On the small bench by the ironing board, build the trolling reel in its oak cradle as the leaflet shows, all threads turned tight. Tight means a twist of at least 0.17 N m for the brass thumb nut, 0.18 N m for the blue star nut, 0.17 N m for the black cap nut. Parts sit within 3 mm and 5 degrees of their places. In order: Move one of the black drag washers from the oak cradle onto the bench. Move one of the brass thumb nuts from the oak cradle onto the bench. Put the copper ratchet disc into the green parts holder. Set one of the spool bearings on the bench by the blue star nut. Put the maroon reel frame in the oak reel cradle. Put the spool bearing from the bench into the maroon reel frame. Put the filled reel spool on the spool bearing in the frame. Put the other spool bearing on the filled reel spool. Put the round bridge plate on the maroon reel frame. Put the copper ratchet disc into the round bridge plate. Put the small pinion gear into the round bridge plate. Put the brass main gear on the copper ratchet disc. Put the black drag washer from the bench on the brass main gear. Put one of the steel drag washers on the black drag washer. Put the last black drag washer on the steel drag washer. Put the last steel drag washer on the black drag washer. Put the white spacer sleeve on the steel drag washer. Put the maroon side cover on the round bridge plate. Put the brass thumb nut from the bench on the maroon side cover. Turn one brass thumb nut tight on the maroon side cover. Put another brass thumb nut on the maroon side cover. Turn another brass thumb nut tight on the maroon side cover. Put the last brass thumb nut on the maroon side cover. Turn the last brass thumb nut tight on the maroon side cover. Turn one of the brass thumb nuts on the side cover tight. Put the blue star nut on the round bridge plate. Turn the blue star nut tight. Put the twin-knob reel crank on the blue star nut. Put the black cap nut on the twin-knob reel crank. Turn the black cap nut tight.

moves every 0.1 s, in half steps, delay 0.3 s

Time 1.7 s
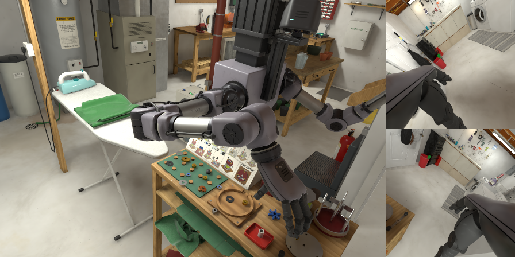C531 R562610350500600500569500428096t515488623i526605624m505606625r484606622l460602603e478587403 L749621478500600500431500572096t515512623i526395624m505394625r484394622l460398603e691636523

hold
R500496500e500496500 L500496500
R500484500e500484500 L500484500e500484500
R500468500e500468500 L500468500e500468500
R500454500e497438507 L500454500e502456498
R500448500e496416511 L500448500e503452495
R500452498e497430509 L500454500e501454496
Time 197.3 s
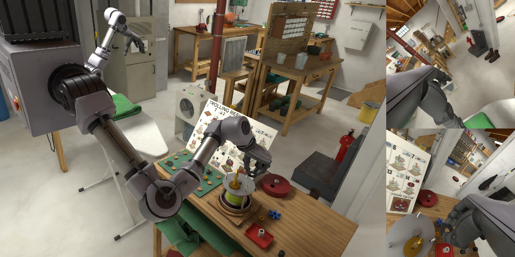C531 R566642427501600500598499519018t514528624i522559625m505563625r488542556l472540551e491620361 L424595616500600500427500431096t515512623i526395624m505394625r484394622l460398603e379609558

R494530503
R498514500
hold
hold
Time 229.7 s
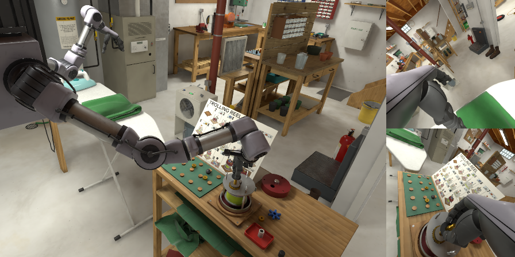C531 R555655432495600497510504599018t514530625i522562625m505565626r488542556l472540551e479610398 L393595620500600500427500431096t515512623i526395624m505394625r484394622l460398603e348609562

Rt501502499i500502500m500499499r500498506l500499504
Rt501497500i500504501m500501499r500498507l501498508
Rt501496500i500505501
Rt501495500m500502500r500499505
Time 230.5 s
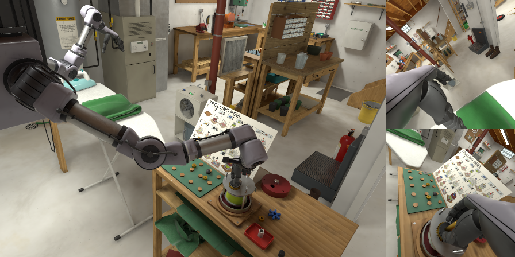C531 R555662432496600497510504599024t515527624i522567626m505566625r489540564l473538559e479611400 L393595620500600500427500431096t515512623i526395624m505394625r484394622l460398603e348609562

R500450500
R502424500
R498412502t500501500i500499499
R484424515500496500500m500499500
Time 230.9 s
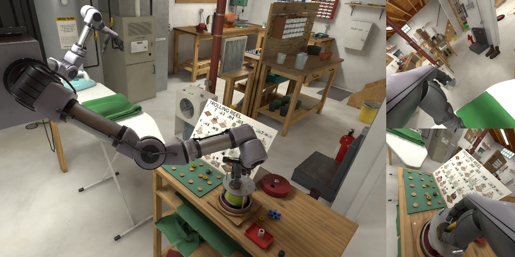C531 R555660432496600497510504599025t515527624i522567626m505567625r489540566l473538559e479611399 L392595620500600500427500431096t515512623i526395624m505394625r484394622l460398603e348609562

R467452530500494500500i500499500
R446494552500490500500
R432524564502488500500
R423542572502486502500
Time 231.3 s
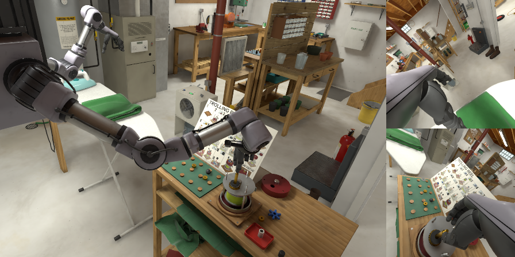C531 R554644433496600496509504600024t515527624i522566625m505567625r489540566l473538559e479609396 L393595620500600500427500431096t515512623i526395624m505394625r484394622l460398603e348609562

R425542570502486500500
R426542576502484500500
R428542575502484500500
R430542579502486500500
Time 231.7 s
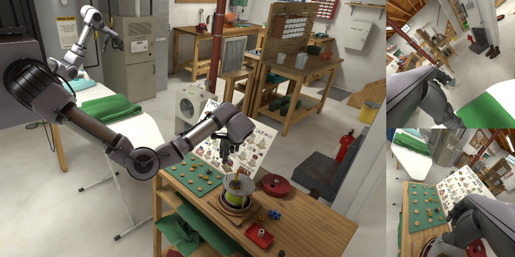C531 R541646445497600496501504600023t515528624i522566626m505566625r489540566l473538559e474617393 L392595620500600500427500431096t515512623i526395624m505394625r484394622l460398603e348609562

R437542580502486500500
R440542585502484500500
R444540587502486500500
R446542590502486500500
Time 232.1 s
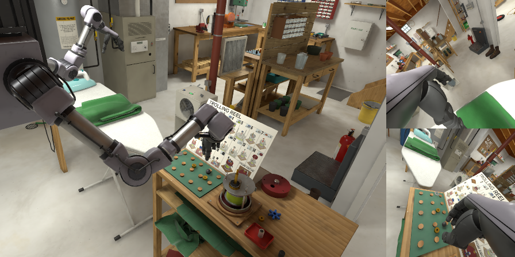C531 R526655461498600497490503599023t515528624i522566626m505566625r489540566l473538559e466628400 L393595620500600500427500431096t515512623i526395624m505394625r484394622l460398603e348609562

R451542594500484500500
R457540595500484500500
R462540596502486500500
R466540595502486498500
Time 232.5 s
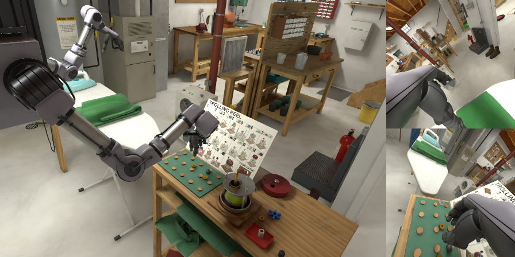C531 R514664479499600498480501598023t515528624i522566626m505566625r489540566l473538559e457636416 L393595620500600500427500431096t515512623i526395624m505394625r484394622l460398603e348609562

R464540599502486498500
R466538597502486498500
R468538587502488498500
R475540567502490498500
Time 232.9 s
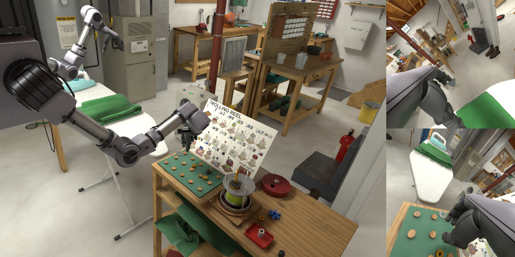C531 R506673499499600499469501595023t515528624i522566626m505566625r489540566l473538559e450636435 L393595620500600500427500431096t515512623i526395624m505394625r484394622l460398603e348610562

R484538539
R494522513500498500500
hold
R502500500
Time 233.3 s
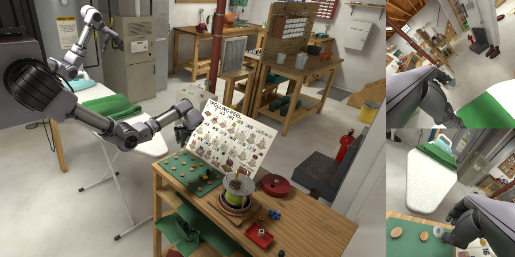C531 R499681517500600500460500592023t515528624i522566626m505566625r489540566l473538559e447630450 L393595620500600500427500431096t515512623i526395624m505394625r484394622l460398603e348610562

hold
hold
hold
hold
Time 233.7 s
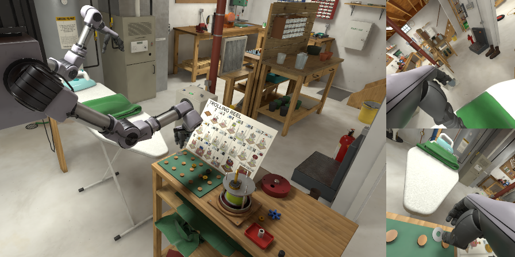C531 R498684519500600499459500591023t515528624i522566626m505566625r489540566l473538559e447629452 L393595620500600500427500431096t515512623i526395624m505394625r484394622l460398603e348609562

R500516500
R498532500
R498542498502500500500
R498542498
R500536498
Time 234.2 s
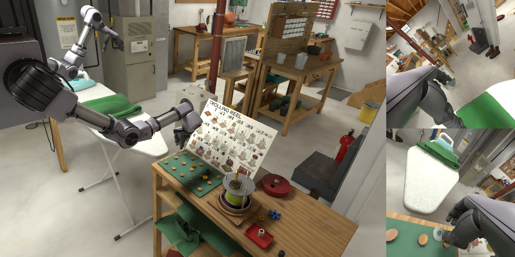C531 R498686519500600499460500591023t515528624i522566626m505566625r489540566l473538559e447629452 L393595620500600500427500431096t515512623i526395624m505394625r484394622l460398603e348609562

R500524500
R500512500
hold
hold
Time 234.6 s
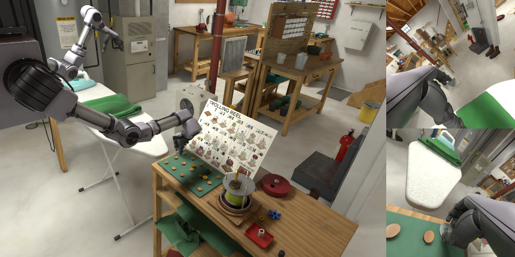C531 R498694519500600500460500591023t515528624i522566626m505566625r489540566l473538559e448628452 L393595620500600500427500431096t515512623i526395624m505394625r484394622l460398603e348609562

Rt500501500i500497500m500499500
Rt500505500i499494500m500495500
Ri499494500
Ri499493499m500498500
R500502500t500500499i499493500m500501500
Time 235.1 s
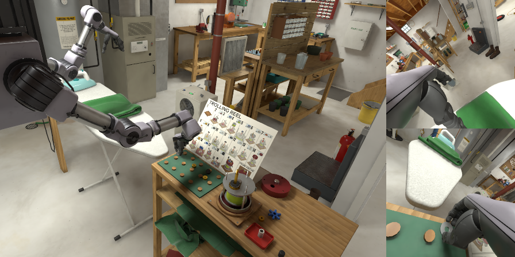C531 R498695519500600500460500591022t515528624i522565626m505565625r489540566l473538559e448628452 L393595620500600500427500431096t515512623i526395624m505394625r484394622l460398603e348609562

Rt500503499i500498499m500498499
Rt500507498i500496498m500496498r500500499
Rt501512497i500495497m500494498r500500497l500500498
Rt501515497i499493498m500494498
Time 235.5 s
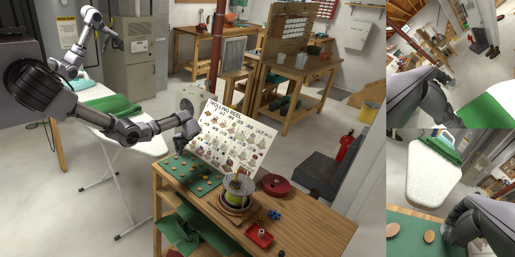C531 R498695519500600501460500591018t515528625i521559626m505564626r489540566l473538559e448628452 L393595620500600500427500431096t515512623i526395624m505394625r484394622l460398603e348609562

Rr500500497l500500498
Rr500500497l500500498
Rt501514496l500500498
Rr500500497l500500498
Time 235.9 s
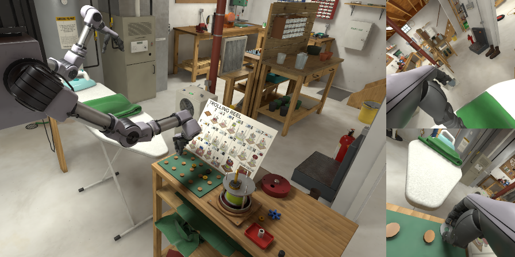C531 R498695519500600500460500591018t515529625i522560626m505563625r489540563l473538557e448628452 L393595620500600500427500431096t515512623i526395624m505394625r484394622l460398603e348609562

R500498500
R500480500r500501497l500501498
R502458498500502500500
R513442482500504500500
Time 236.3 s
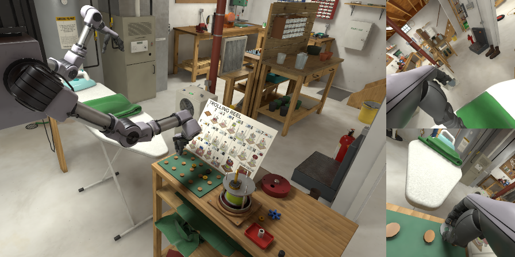C531 R498695519500600500460500592017t515529625i522560626m505563626r489540560l473538555e448628452 L393595620500600500427500431096t515512623i526395624m505394625r484394622l460398603e348609562

R527436459500506500500r500501498l500501498
R542440436500510500500
R552448422500514500500
R556452413500514502500r500502499l500501499
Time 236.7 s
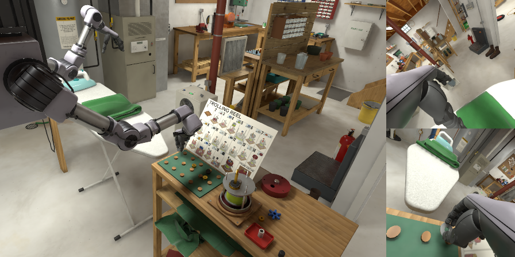C531 R500686517500600500461500592017t514529625i522560626m505564626r488541557l473539553e447631450 L392595620500600500427500431096t515512623i526395624m505394625r484394622l460398603e348609562

R558452413500514502500
R558452413500514500500
R557454415498514500500
R558452415498514500500
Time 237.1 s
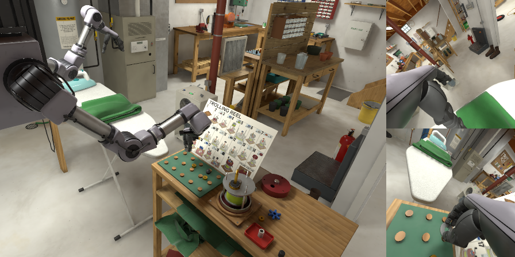C531 R510674500500600501470499595017t514529625i522560626m505564626r488543555l472540551e452634438 L393595620500600500427500431096t515512623i526395624m505394625r484394622l460398603e347609562

R558452413500516502500
R558452413500516502500
R558454413500514500500
R558452415500514500500
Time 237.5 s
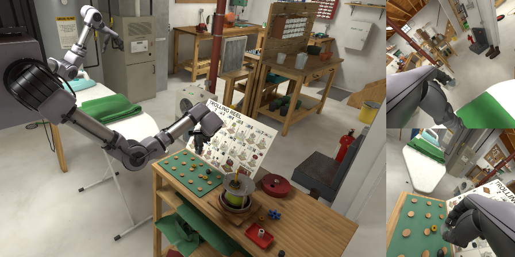C531 R522664483501600500480500598017t514529625i522560626m505564626r488543555l472541551e460632423 L393595620500600500427500431096t515512623i526395624m505394625r484394622l460398603e347609562

R556452413500514500500
R556452413500516500500
R557452415500514500500
R558452413500514500500
